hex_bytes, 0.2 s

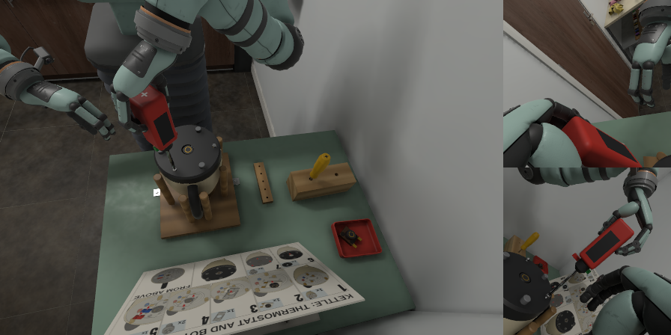R -261 387 289, 38 91 -17, 83 -42 -37, 42, tips 13 12 105, 18 67 105, 4 66 105. L -136 297 258, 0 100 1, 62 -1 78, 36, tips 11 -11 104, 19 -59 105, 3 -60 105. Base. Camera 693, 7 87 50, 100 -8 0

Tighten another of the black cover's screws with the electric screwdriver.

8008008008008008007A18008008008008008008008008007F980183A800800800BF0800800800800800800800800800800800800
